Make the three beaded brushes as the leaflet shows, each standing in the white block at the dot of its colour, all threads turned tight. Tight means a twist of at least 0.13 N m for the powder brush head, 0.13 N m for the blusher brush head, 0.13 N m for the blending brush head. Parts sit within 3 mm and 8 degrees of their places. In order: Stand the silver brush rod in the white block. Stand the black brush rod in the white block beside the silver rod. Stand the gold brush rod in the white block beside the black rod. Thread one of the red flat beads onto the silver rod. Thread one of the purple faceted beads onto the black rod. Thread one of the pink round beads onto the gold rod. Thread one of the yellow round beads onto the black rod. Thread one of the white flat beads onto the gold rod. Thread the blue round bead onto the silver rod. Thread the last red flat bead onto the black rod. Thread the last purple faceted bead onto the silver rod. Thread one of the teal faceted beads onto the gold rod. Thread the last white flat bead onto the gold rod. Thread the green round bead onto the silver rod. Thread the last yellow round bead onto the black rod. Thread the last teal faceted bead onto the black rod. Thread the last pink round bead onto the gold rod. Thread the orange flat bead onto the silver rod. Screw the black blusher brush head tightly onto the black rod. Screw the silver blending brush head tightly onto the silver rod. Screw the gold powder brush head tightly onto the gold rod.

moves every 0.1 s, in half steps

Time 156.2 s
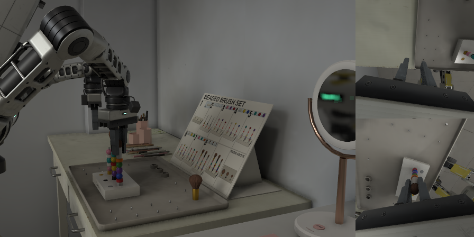C509 R458565513500600500433500426017e443483447 L425560588500600500524500403030e364516626

R500500500500602500500
R500500500500566500500
hold
hold
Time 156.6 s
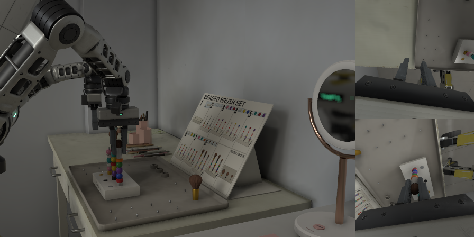C509 R458565513500600500406500467017e439479450 L425560588500600500524500403030e364516626

hold
R500500500500454500510
R500500500500408500507
R500500500500390500500
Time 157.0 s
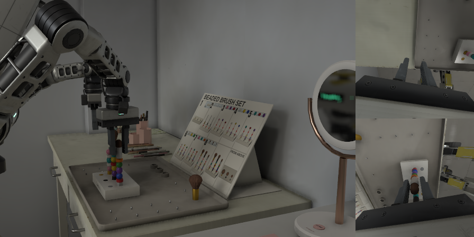C509 R458565513500600500416500446026e442482448 L425560588500600500524500403030e364516626

R500500500500388500500
R500500500500388500500
R500500500500390500500e521526488
R500500500500390500500
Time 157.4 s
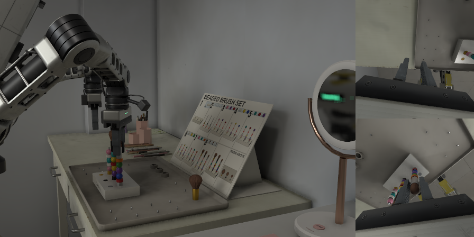C509 R458565513500600500484500401024e448489444 L425560588500600500524500403030e364516626

R500500500500390500500
R500502500501390498500
R500502500501388498500
R500500500500388500500e513524495
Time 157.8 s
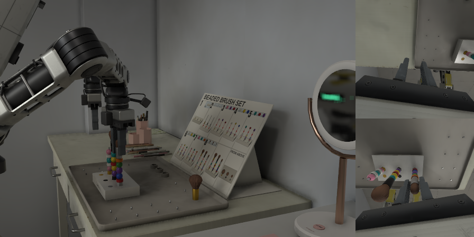C509 R458565513500600500569500428024e453496442 L425560588500600500524500403030e364516626

R500500500500390500500
R500500500500390500500
R500500500500388500500
R500500500500388500500e512522496
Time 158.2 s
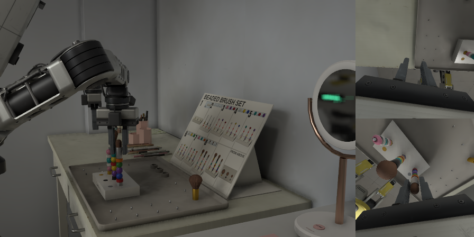C509 R458565513500600500600500503024e456501441 L425560588500600500524500403030e364516626

R500500500500390500500
R500500500500390500500
R500502500500388500500e510522500
R500500500500388500500
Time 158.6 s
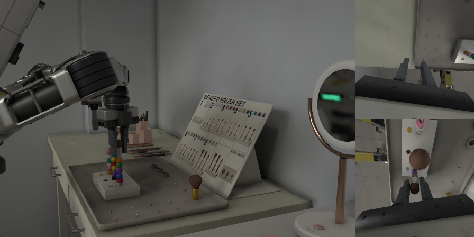C509 R458565513500600500573500568024e458506440 L425560588500600500524500403030e364516626

R500500500500390500500
R500500500500390500500e507518500
R500500500500388500500
R500500500500388500500
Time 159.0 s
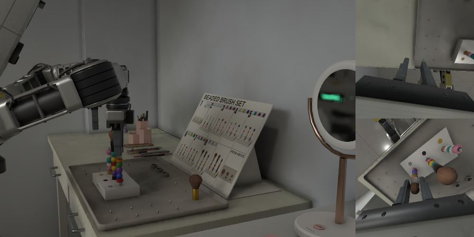C509 R458565513500600500489500599024e460510440 L425560588500600500524500403030e364516626

R500502500500390500500
R500500500500390500500e504514501
R500500500500388500500
R500500500500388500500
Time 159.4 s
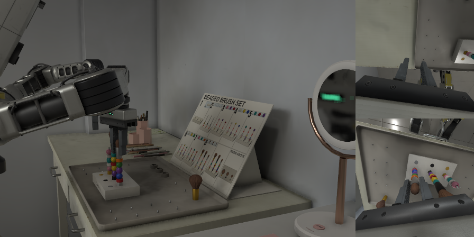C509 R458565512500600500419500559024e461515440 L425560588500600500524500403030e364516626

R500500500500396500500
R500500500501434498500
hold
hold
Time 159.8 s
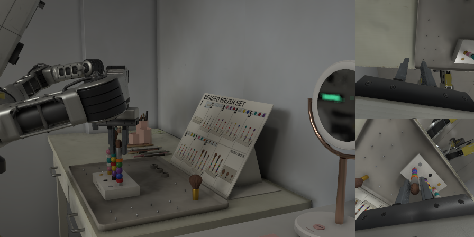C509 R458565513500600501401500512024e462518441 L425560588500600500524500403030e364516626

hold
R500500500500546500476e496484499
R500500500499592502500
R500500500499610502500
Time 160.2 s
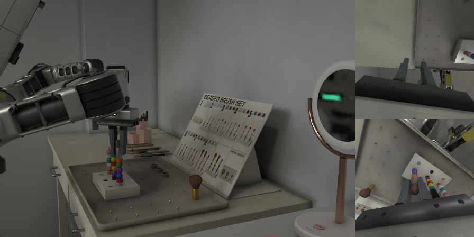C509 R458565513500600500410500544017e462515440 L425560588500600500524500403030e364516626

R500500500500612500500
R500500500500612500500e493478500
R500500500500610500500
R500500500500610500500
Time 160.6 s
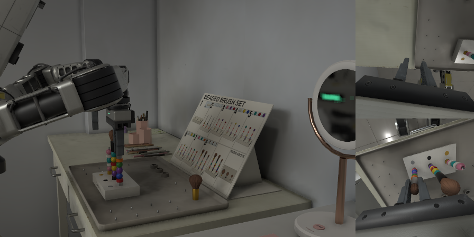C509 R458565513500600500472500596017e460511440 L425560588500600500524500403030e364516626

R500500500500612500500
R500500500500612500500e490474500
R500500500500612500500
R500500500500610500500
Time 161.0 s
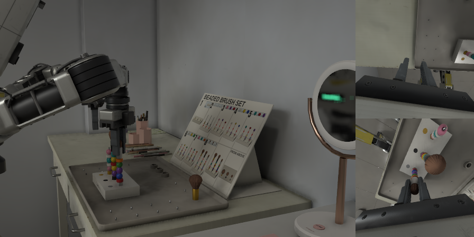C509 R458565513500600500552500585017e459507440 L425560588500600500524500403030e364516626

R500500500500610500500
R500500500500612500500e489476502
R500500500500612500500
R500500500500610500500
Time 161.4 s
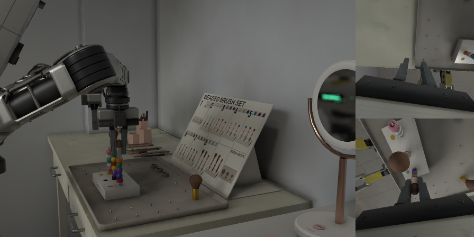C509 R458565513500600500596500529017e456502441 L425560588500600500524500403030e364516626

R500500500500610500500e486472502
R500500500500612500500
R500500500500612500500
R500500500500612500500
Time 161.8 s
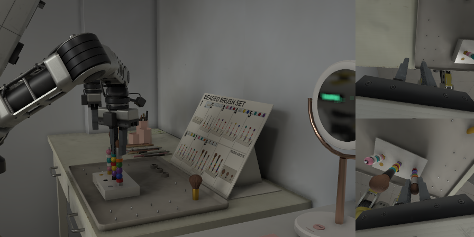C509 R458565513500600500580500441017e454497442 L425560588500600500524500403030e364516626

R500500500500610500500e480470508
R500500500500610500500
R500500500500612500500
R500500500500612500500
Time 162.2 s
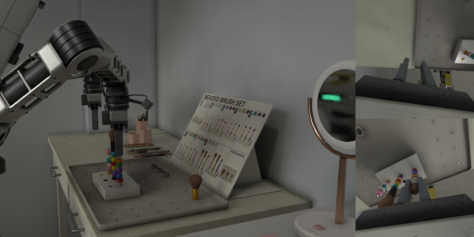C509 R458565512500600500510500401017e449491443 L425560588500600500524500403030e364516626

R500500500500610500500
R500500500500610500500e471464516
R500498500500612500500
R500498500500612500500
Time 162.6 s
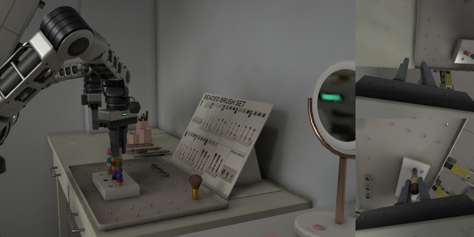C509 R458565512500600500434500425017e444484447 L425560588500600500524500403030e364516626

R500498500500602500500
R500498500500564500500
R500498500498524499500
hold
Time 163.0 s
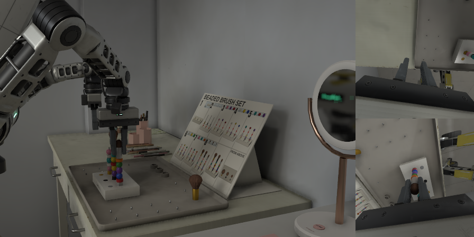C509 R458565512500600500406500466017e440480449 L425560588500600500524500403030e364516626

R500500500500500500500
hold
R500500500500492500510
R500500500500454500506
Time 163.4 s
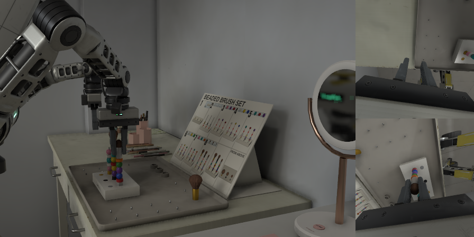C509 R458565512500600500406500465017e440480449 L425560588500600500524500403030e364516626

R500500500500412500500
R500500500500392500500
R500500500500390500500
R500500500500390500500
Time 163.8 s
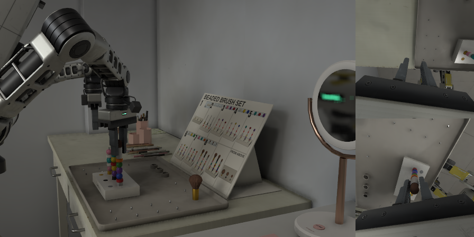C509 R458565513500600500454500411023e446486445 L425560588500600500524500403030e364516626

R500500500500388500500e521526488
R500500500501388498500
R500500500501390498500
R500502500500390500500
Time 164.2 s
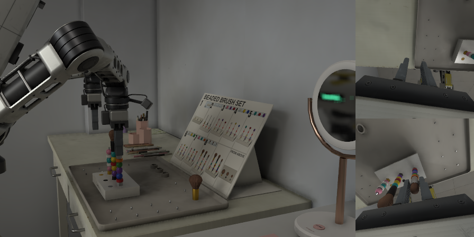C509 R458565513500600500525500403023e451493442 L425560588500600500524500403030e364516626

R500500500500388500500
R500500500500388500500e515524496
R500500500500390500500
R500500500500390500500
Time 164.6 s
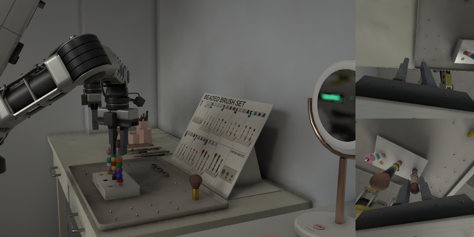C509 R458565513500600500593500462023e455499441 L425560588500600500524500403030e364516626

R500502500500388500500
R500500500500388500500e511522498
R500500500500390500500
R500500500500390500500
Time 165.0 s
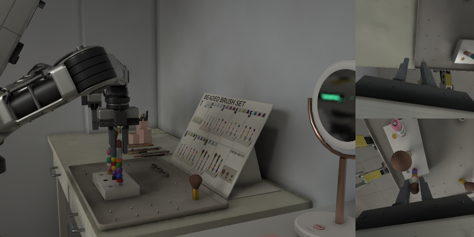C509 R458565513500600500590500543023e457504441 L425560588500600500524500403030e364516626

R500500500500388500500e508520499
R500500500500388500500
R500500500500388500500
R500502500500390500500
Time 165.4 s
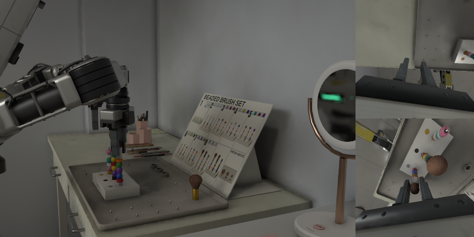C509 R458565513500600500529500596023e460509440 L425560588500600500524500403030e364516626

R500500500500390500500e506516499
R500500500500388500500
R500500500500388500500
R500500500500390500500e506516502
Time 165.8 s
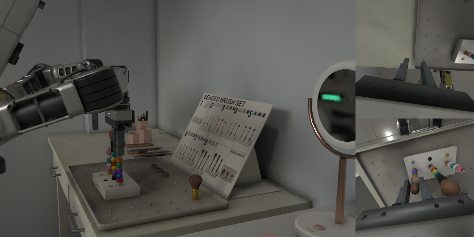C509 R458565513500600500449500586023e461513440 L425560588500600500524500403030e364516626

R500500500500390500500
R500500500500388500500
R500502500500396500500
R500500500500436500500e500504503
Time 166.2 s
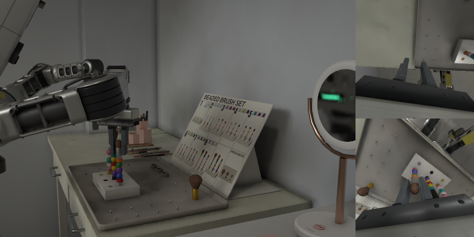C509 R458565512500600500405500531023e462517441 L425560588500600500524500403030e364516626

R500500500500476500500
hold
hold
R500500500500548500477
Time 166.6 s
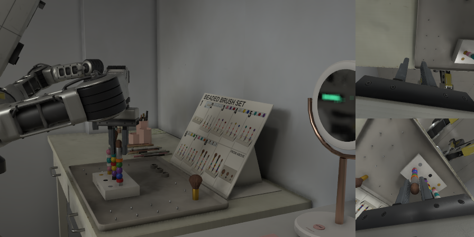C509 R458565513500600500401500512023e462517441 L425560588500600500524500403030e364516626

R500500500500594500500
R500500500500610500500
R500500500500610500500e493476500
R500500500500612500500
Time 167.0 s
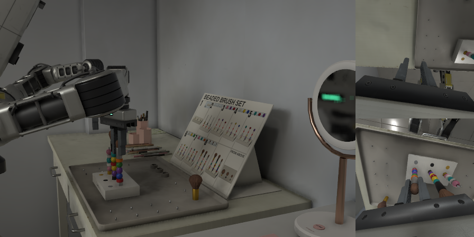C509 R458565513500600500428500569017e461514440 L425560588500600500524500403030e364516626

R500500500500612500500
R500500500500612500500
R500500500500612500500
R500500500500610500500e492476501
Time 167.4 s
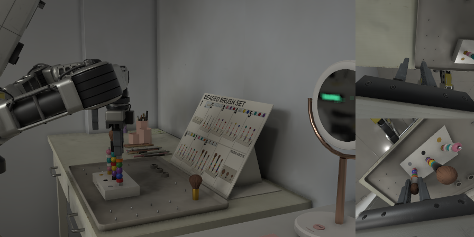C509 R458565513500600500513500599017e460510440 L425560588500600500524500403030e364516626

R500500500500610500500
R500500500500612500500
R500500500500612500500e489476502
R500500500500612500500
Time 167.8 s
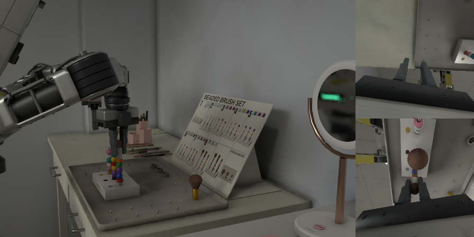C509 R458565513500600500576500565017e458505440 L425560588500600500524500403030e364516626

R500500500500612500500
R500500500500610500500
R500500500500610500500e487472505
R500500500500612500500
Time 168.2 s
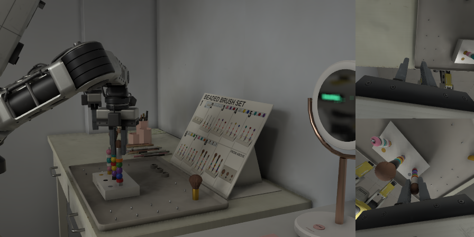C509 R458565513500600500599500489017e455500441 L425560588500600500524500403030e364516626

R500500500500612500500
R500500500500612500500e483472507
R500500500500612500500
R500500500500612500500
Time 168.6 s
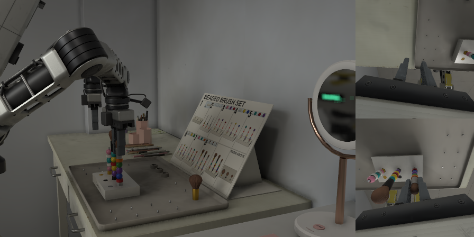C509 R458565513500600500558500419017e452494442 L425561588500600500524500403030e364516626

R500500500500610500500
R500500500500610500500e476468513
R500500500500612500500
R500500500500612500500
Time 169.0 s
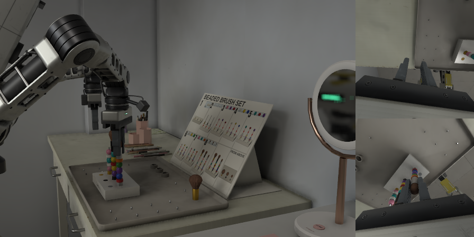C509 R458565512500600500479500402017e447488445 L425560588500600500524500403030e364516626

R500500500500612500500
R500500500500610500500
R500500500500602500500
R500500500500566500500
